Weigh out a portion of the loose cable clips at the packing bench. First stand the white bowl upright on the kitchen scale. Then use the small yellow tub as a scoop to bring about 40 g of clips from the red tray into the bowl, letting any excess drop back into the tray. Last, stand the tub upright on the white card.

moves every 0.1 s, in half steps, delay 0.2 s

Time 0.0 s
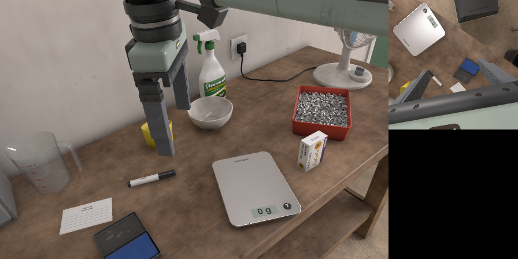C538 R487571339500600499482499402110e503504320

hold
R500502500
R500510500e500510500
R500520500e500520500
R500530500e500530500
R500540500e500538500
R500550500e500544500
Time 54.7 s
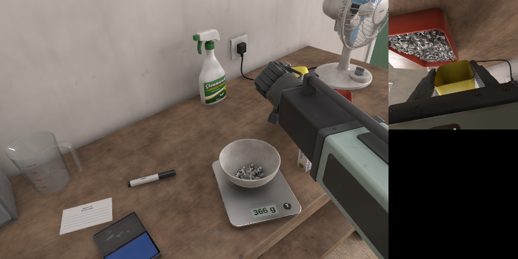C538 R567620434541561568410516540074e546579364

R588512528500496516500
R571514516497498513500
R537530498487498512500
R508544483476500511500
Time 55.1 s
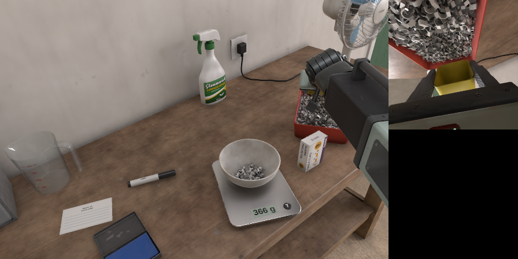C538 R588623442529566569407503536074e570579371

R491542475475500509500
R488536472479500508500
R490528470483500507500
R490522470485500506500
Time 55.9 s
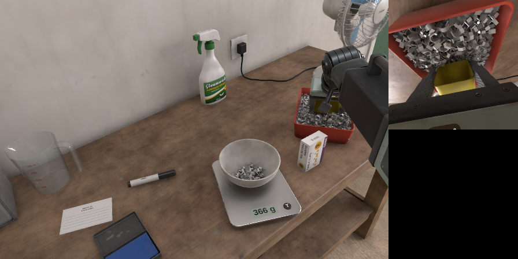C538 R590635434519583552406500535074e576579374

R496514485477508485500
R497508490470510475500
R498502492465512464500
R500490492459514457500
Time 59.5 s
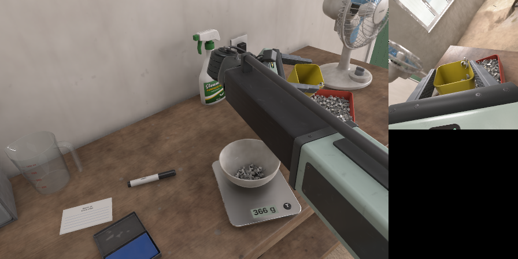C538 R570600423593531521503551414074e517579386

R412500437502482499500
R410502437502482501500
R410502437502484501500
R410502437502484501500
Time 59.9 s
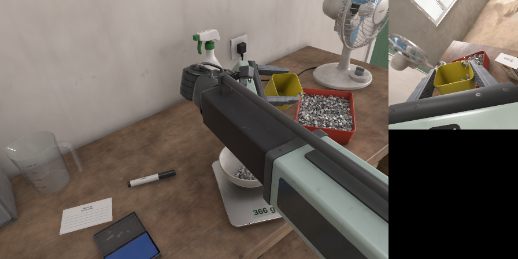C538 R549599408589530535515554417074e501579361

R410502435502484501500
R412504437505486505500
R420510443521494517500
R433516452537502529500
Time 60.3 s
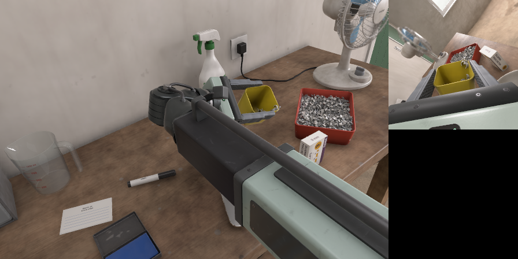C538 R531599395583530546524556421074e488579342

R462526467540514539500
R488534478536522542500
R505536486534526542500
R511534489534526542500
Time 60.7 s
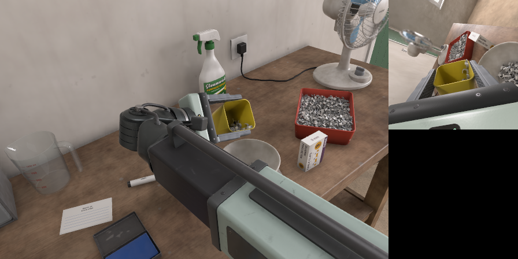C538 R519603386579535551506577437074e484579333

R513532488536528542500
R513528486538528540500
R510522485540528539500
R510516485541528537500
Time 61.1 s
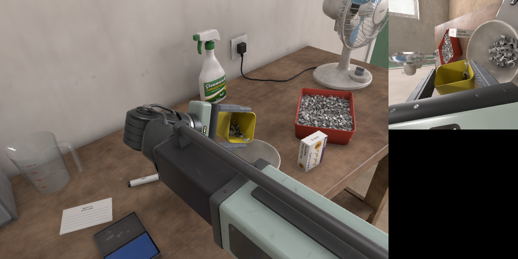C538 R521610383576545546472588461074e487579333

R508510485542530534500
R507506486542530532500
R504506484542530532500
R504506484541530530500
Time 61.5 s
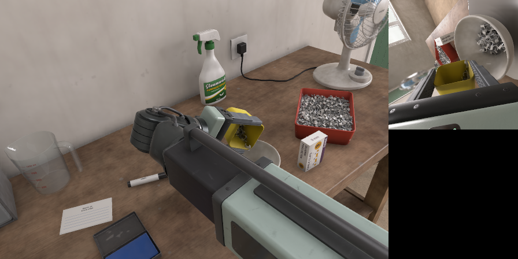C538 R523613380574550545445584497074e490579331

R503506487541530530500
R499508488541530528500
R497508490534528526500
R496508493529522521500
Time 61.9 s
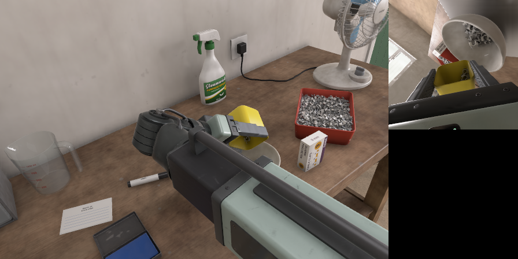C538 R524614377573552545433568530074e492579329

R496506495521516517500
R497502497516512512500
R498500499510506506500
hold
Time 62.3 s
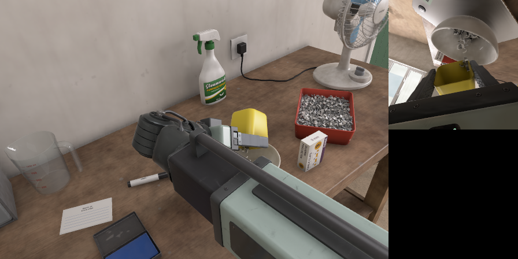C538 R523615375571554544431546555074e492579327

hold
hold
hold
hold
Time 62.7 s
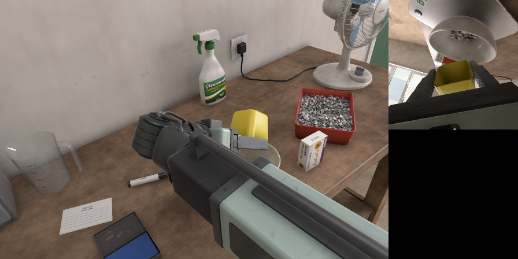C538 R523615375571554545431543558074e492579327

R491498521512498505500
R479494543526496514500
R460488567542492524500
R443484582551486534500
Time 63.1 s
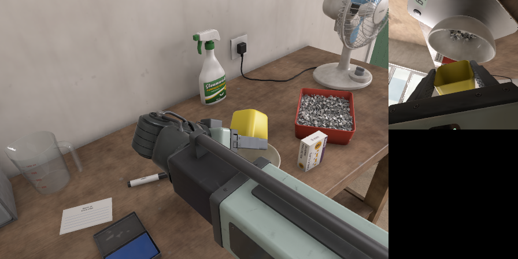C538 R522615378569554548429538560074e492579328

R429482588554484545500
R417480583552482552500
R408480573547480558500
R401478564542480563500
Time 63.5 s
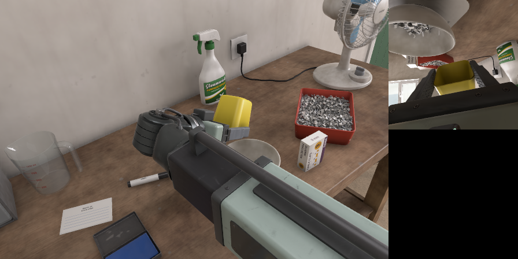C538 R509612395551549570420496560074e492579329

R396480553535478567500
R391480540527478569500
R389480526519476571500
R386478516514476573500
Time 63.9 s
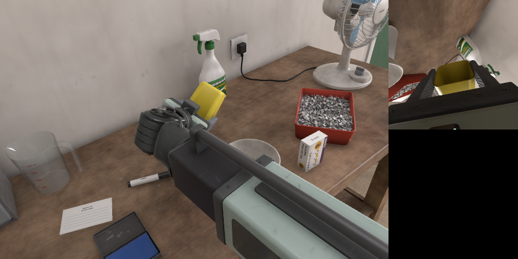C538 R492609406523544587425452545074e492579330

R389480505505474573500
R388480493499474573500
R391480482491474573500
R393480471484472571500
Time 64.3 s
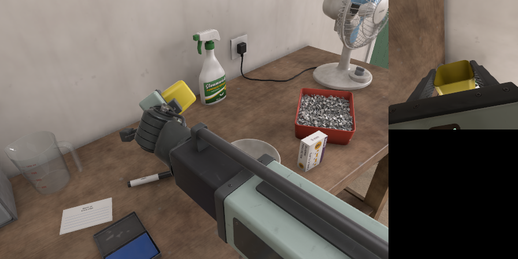C538 R466604410483538591459414529074e493579331

R400480461479472568500
R407480455474472563500
R418482450470474558500
R428482447467474553500
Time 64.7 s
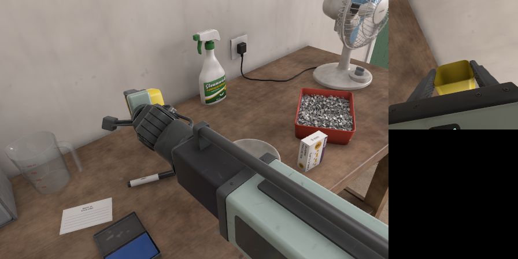C538 R444601404450533580498407537074e493579331

R431482438462474550500
R431482430457470549500
R434480418450468547500
R443480412446466544500
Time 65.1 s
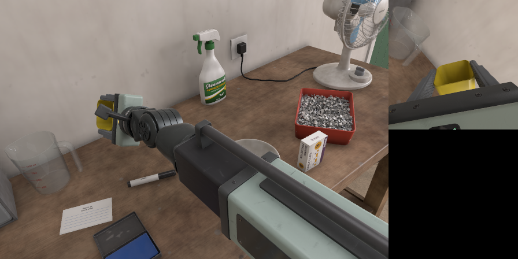C538 R429598392426528561522424561074e494579332

R451480405442466539500
R460480407442466532500
R470480411445468525500
R481484422451472519500
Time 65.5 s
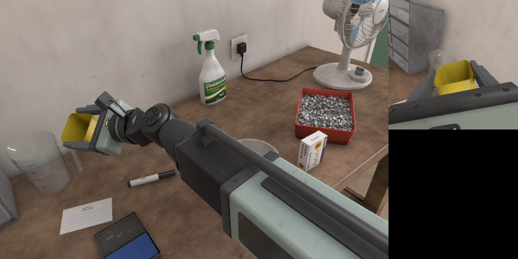C538 R419595377410524536524456587074e495579333

R489486437460478513500
R494490454471484508500
R496494470483488505500
R498496486492494502500
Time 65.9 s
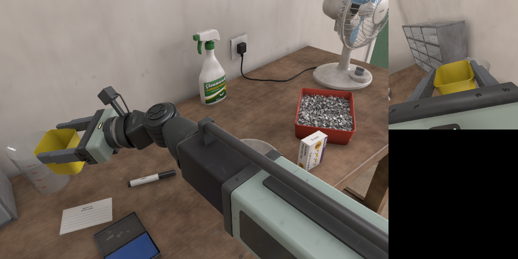C538 R414591360402518510509494599074e495579334

hold
hold
R500504500
R500512500e500514500
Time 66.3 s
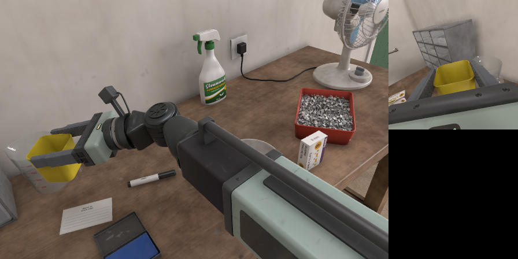C538 R414590357402517505505500600074e495579334

R500524500e500526500
R500538500e500536500
R500550500e498544501
R500560500e498548501
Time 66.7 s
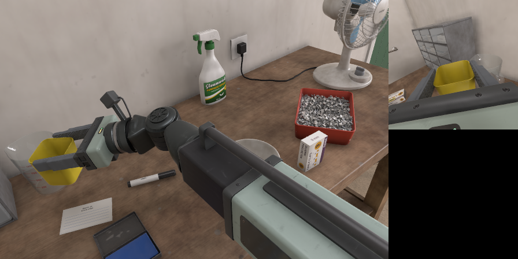C538 R414595357402517505505500600074e495583334

R500558500e498546501
R500550500e500546500
R500550500e500546500
R500552500e500546500
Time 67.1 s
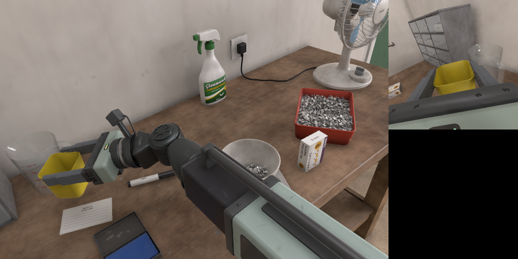C538 R414606357402519505505500600074e495594334

R500550500e500546500
R500550500e500546500
R500548500e500546500
R500548500e500546500
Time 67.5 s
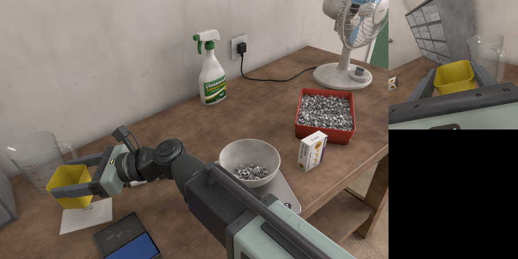C538 R414616357402519505505500600074e495604334

R500550500e500546500
R500548500e500546500
R500538500e502546499
R500524500e502532499
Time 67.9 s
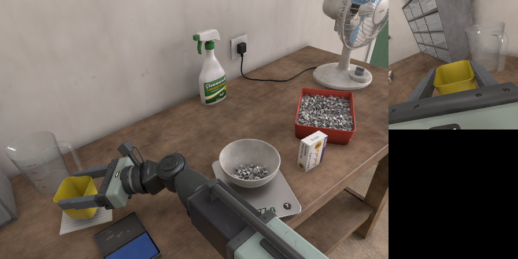C538 R414626357402519505505500600074e495614334

R500510500e500514500
hold
hold
R498508499501500498526
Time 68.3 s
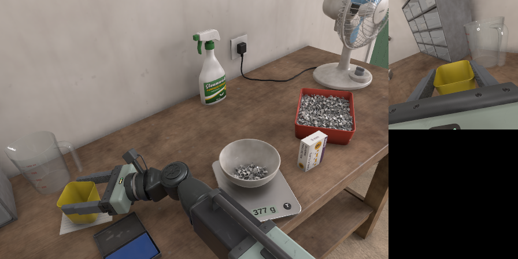C538 R414628357401516505505501600074e495618334

hold
hold
hold
hold
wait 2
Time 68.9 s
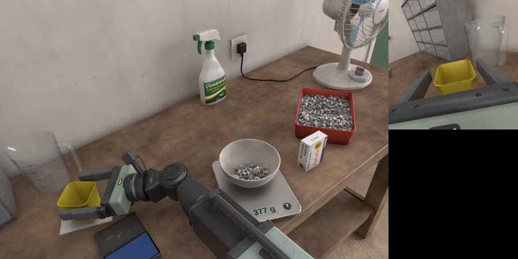C538 R414629357402517505506500600100e495618334

hold
R504502501
R520502499500500500503
R541502497500500500506
R559504496499500498500
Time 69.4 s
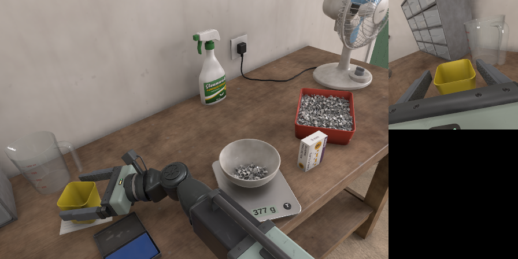C538 R415629357402517505505500600100e496618334

R565506497499500498509
R564508497501500496500
R555510497
R543508497499498496500
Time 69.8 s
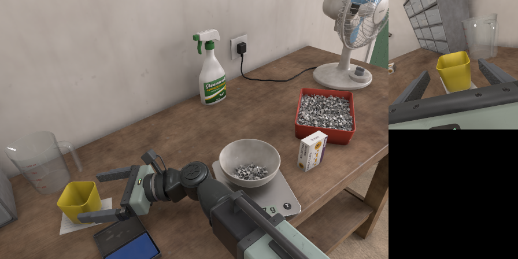C538 R428630356402519506506500600109e508618332

R531506498
R515504500499500498500
hold
hold
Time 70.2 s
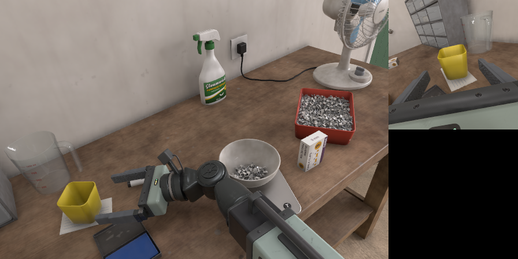C538 R435632356402521505505500600109e514618331

R500500500
R502494499
R500482500e500482500
R500464500e500466500
R500450500e500456500
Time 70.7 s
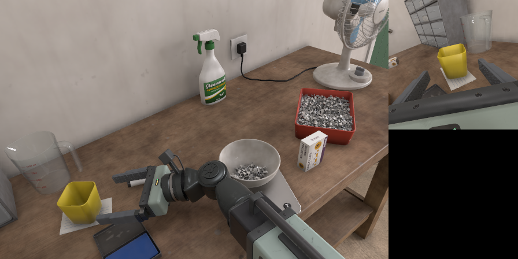C538 R435631356402521505505500600109e514616331

R500440500e502452499
R500442500e502454499
R500446500e502454499
R500452500e500454500
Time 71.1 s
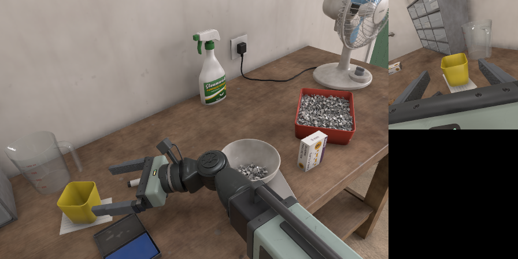C538 R435621356402520505505500600109e514606331

R500466500e498460501
hold
hold
hold
